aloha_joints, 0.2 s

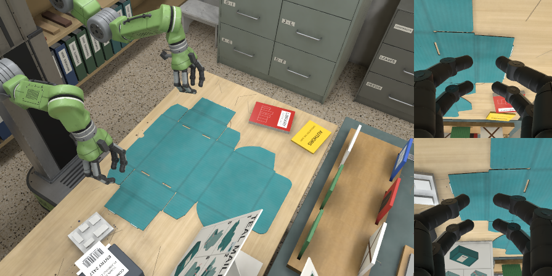R joints 3 -11 75 47 38 -113 -55, 599 -217 101, 33 1 -95, 0 100 1, 27, tips 18 -23 145, 18 20 145, -18 20 145, -18 -20 145. L joints 1 -2 55 66 44 -124 -48, 599 206 102, 32 0 -95, 0 100 0, 27, tips 18 22 145, 18 -20 145, -18 -20 145, -18 20 144. Torso joints 741. Base. Camera 1109 -557 934, -32 55 -77, 85 52 1
[0.019, -0.036, 0.955, 1.158, 0.762, -2.168, -0.832, 0.21, 0.018, 0.022, 0.145, 0.018, -0.020, 0.145, -0.018, -0.020, 0.145, -0.018, 0.020, 0.144, 0.051, -0.186, 1.315, 0.815, 0.669, -1.967, -0.967, 0.22, 0.018, -0.023, 0.145, 0.018, 0.020, 0.145, -0.018, 0.020, 0.145, -0.018, -0.020, 0.145, 0.741, 0.000, 0.000, 0.000]

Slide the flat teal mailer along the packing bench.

[0.036, 0.154, 0.805, 1.044, 0.661, -1.989, -0.951, 0.24, 0.018, 0.025, 0.147, 0.018, -0.025, 0.147, -0.018, -0.025, 0.147, -0.018, 0.025, 0.146, 0.072, 0.034, 1.141, 0.707, 0.603, -1.822, -1.063, 0.23, 0.018, -0.025, 0.147, 0.018, 0.025, 0.147, -0.018, 0.025, 0.147, -0.018, -0.025, 0.147, 0.741, 0.000, 0.000, 0.000]
